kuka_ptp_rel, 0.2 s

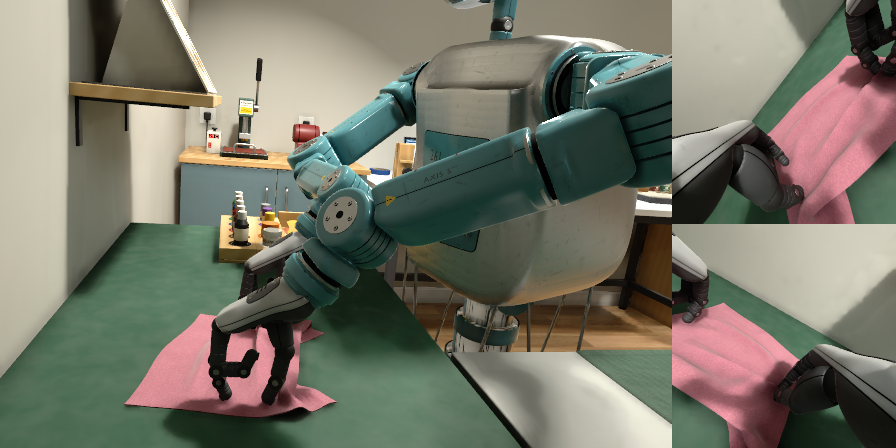R joints 63 -1 -86 86 17 -92 109, 479 83 815, 6 19 -98, 93 -37 -2, 0, tips 16 50 122, 16 65 125, 7 45 63. L joints 90 53 -113 99 44 -35 51, 546 260 816, 3 7 -100, -93 37 0, 19, tips 15 -23 125, 15 -70 125, 7 -43 74. Torso joints 287. Base. Camera 670 761 1131, -38 -90 -22, -92 37 9

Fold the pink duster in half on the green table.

R: PTP_REL {A1 0.01, A2 -0.05, A3 0.01, A4 -0.11, A5 0.02, A6 0.05, A7 -0.04}
L: PTP_REL {A1 -0.34, A2 -0.37, A3 -0.05, A4 -0.66, A5 0.27, A6 0.35, A7 -0.19}
